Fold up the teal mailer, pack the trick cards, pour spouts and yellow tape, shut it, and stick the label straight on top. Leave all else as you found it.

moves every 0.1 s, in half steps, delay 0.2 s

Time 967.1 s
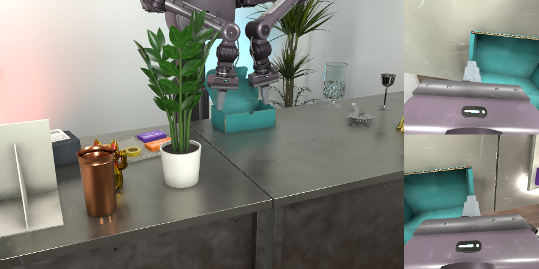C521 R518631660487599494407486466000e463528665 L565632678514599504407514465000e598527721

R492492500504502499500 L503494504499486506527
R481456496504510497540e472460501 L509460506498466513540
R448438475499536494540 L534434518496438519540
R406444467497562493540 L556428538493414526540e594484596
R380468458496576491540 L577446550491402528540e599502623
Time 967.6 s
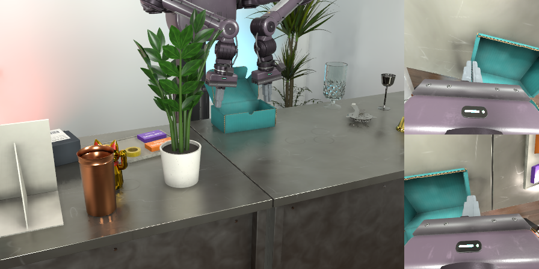C521 R512625656488599497403487478000e455522665 L569625678504600506419506442016e607525728

R372488447496582491540 L587468550493404528529e587514636
R372498441498582492540 L585482541496426523500
R374500437498582492540 L573486529497452517500
R376502438498580492540e412512539 L542494518500476508500
R381504446497570493532e430510538 L512500508
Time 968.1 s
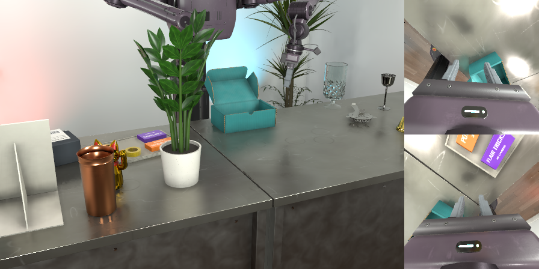C521 R478620641496600500415496552048e420524672 L590615690481598493482489402060e628527762

R395506453497548496500 L498500502500500498500
R414508464500524498500
R453504481500508498500
R487500496498502500500
R502498502
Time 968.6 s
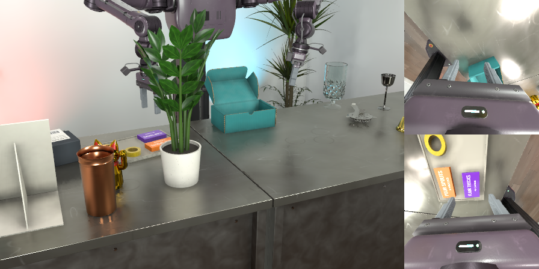C521 R453622629501600500441500581080e406527680 L591615691481598492485489402060e628527764

hold
hold
hold
R501524504
R503550506500502500500
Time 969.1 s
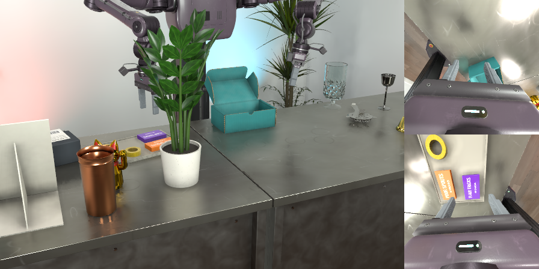C521 R454622629500600500441500581080e406527680 L592615691480598493484489402060e628527764

R503572507
R503584506
R501578506
R501560504e523520483
R498536502e520508486
